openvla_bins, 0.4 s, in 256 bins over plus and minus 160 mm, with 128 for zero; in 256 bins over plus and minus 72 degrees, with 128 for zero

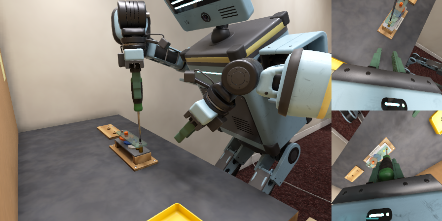R -81 -49 591, 4 97 25, 10 24 -97, 29. L 47 63 530, -52 64 57, 58 -22 78, 30. Base. Camera 322, -2 -97 -25

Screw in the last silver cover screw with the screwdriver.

128 128 128 130 206 148 1 128 128 128 128 128 128 69 128 128 128
